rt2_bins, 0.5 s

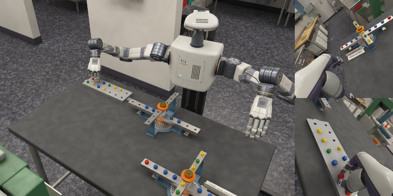R 308 -537 31, 2 0 -100, 91 42 2, 5, tips 15 31 125, 16 58 126, 6 44 71, -10 40 63, -21 39 56. L 557 383 212, 0 0 -100, -100 0 0, 96, tips 15 12 123, 21 -106 124, 4 -106 125, -13 -107 122, -28 -104 102. Base. Camera 1465 308 971, -73 -32 -61, -41 91 2

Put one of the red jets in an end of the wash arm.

0 132 144 156 128 128 128 255 128 127 129 128 130 128 128 128 125 128 129 125 128 129 126 128 128 128 128 128 128 0 128 128 128 128 128 128 128 128 128 128 128 128 128 128 128 128 128 128
